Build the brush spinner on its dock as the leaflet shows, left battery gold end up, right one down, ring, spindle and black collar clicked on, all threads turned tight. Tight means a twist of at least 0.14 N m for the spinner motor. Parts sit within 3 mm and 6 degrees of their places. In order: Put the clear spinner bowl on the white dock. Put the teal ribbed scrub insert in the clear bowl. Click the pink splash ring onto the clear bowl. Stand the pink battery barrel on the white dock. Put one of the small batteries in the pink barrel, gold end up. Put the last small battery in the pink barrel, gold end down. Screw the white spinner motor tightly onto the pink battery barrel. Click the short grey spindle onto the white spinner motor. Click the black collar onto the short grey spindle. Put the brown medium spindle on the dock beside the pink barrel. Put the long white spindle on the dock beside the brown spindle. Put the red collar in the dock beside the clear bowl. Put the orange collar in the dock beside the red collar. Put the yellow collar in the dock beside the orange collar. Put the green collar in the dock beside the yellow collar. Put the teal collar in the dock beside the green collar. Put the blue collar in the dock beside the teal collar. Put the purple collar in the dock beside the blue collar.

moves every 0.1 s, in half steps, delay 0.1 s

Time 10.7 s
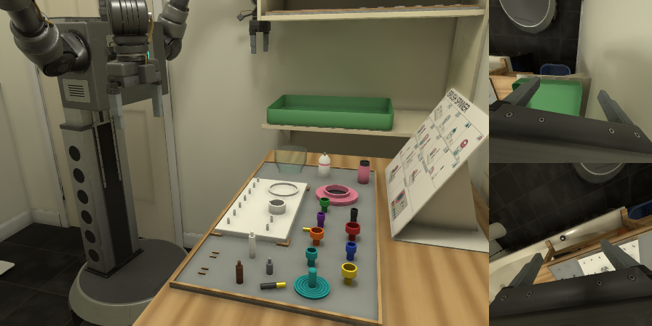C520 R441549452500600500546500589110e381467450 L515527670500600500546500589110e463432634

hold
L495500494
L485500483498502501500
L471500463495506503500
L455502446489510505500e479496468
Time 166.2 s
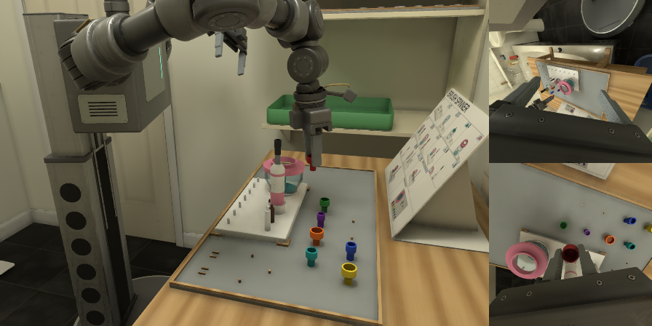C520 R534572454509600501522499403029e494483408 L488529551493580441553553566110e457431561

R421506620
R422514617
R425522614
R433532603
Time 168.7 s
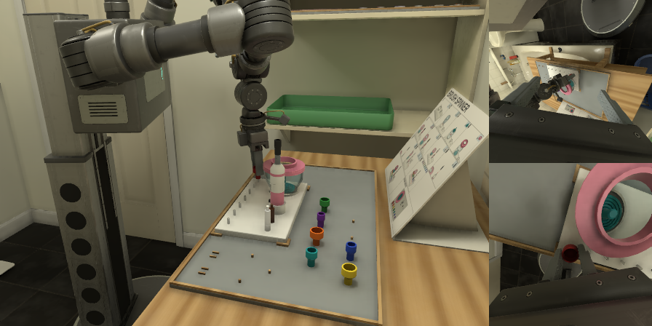C520 R508596494509600502522500403029e510498440 L488529551493580441553553566110e457431561

R500506500
R500510500
R500514500
R500512500
hold
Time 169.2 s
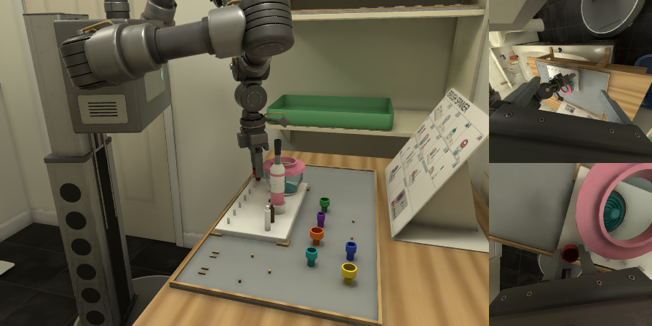C520 R508598494508600502522500403029e511500440 L488529551493580441553553566110e457431561

R500502500500500500510
R500500500500500500507
hold
hold
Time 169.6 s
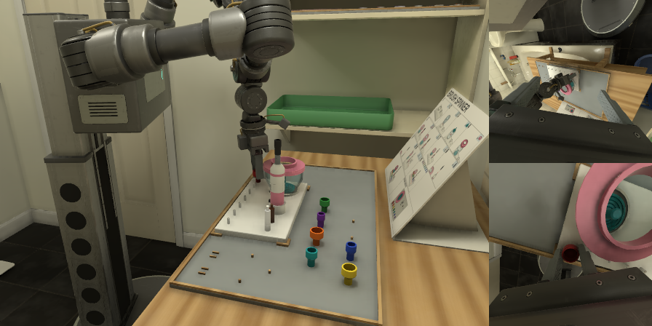C520 R508599494508600502522500403036e511501440 L488529551493580441553553566110e457431561

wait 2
R500486500
R500470500
R500442500
R501420497e481430489
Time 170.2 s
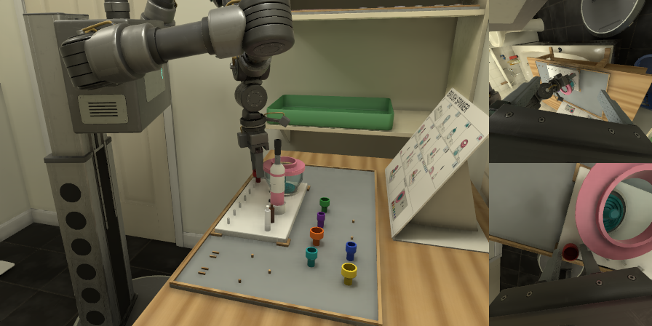C520 R508595494509600502522500403036e510496439 L488529551493580441553553566110e457431561

R508396489
R519388475500500500512
R534394452
R551410428
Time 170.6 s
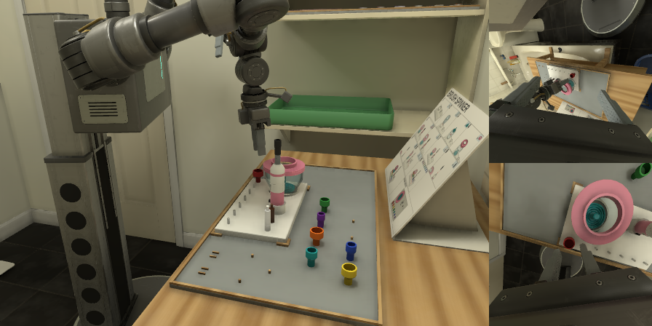C520 R510575491509600502522500403044e503480431 L488529551493580441553554566110e457431561

R563432406
R568450395e454478418
R566466386e454488422
R561478380e453482432
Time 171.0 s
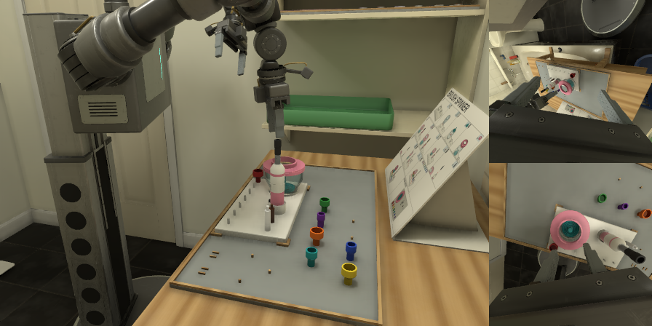C520 R522562472508600502522500403048e494475415 L488529551493580441553553566110e458431561

R553494373e454492434
R542508369e458506434
R530526367e461526430
R521538367e464542428
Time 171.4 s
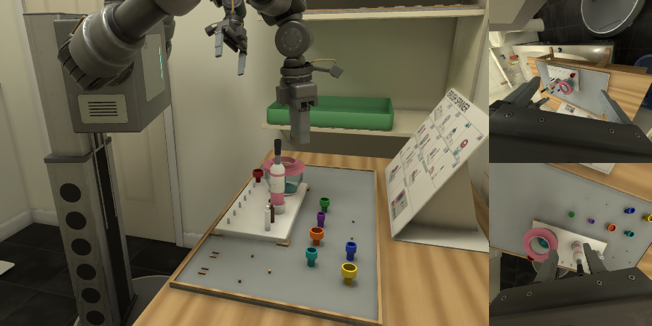C520 R532562448508600502522501403048e485476401 L488529551493580441553553566110e458431561

R513554377e469552433
R508570391
R505588417
R505598442
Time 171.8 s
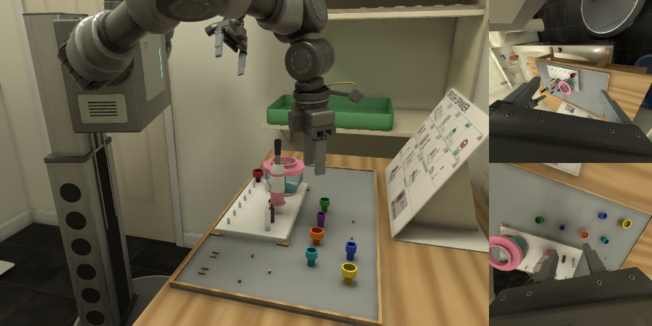C520 R535573424508600502522501403048e481487390 L488529551493580441553553566110e458431561

R503598470
R503586487
R499564498
R498546501
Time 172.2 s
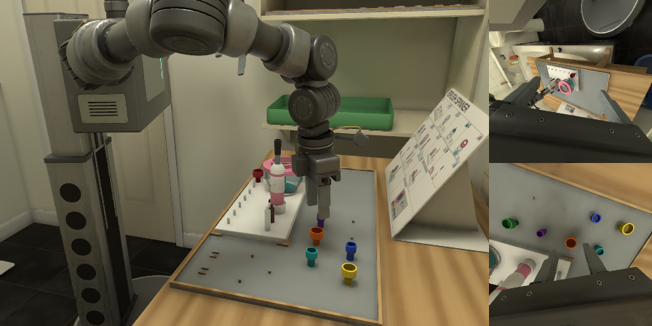C520 R535592418508600502522500403048e483497388 L488529551493580441553553566110e458431561

R499528503
R501516502
hold
hold
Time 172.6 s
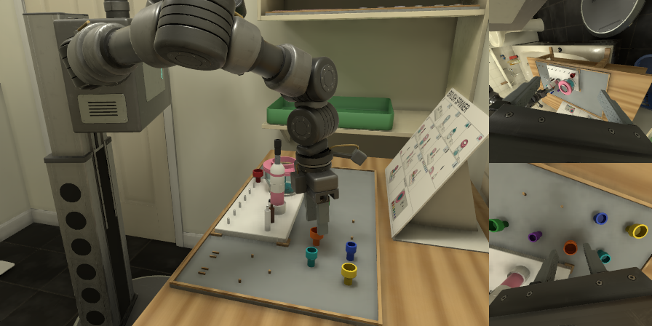C520 R535597419509600502522500403048e483500388 L488529551493580441553553566110e458431561

R500500500
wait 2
R498514501
R498526501e504524500
R498532501e503534496
R500524500e499530494
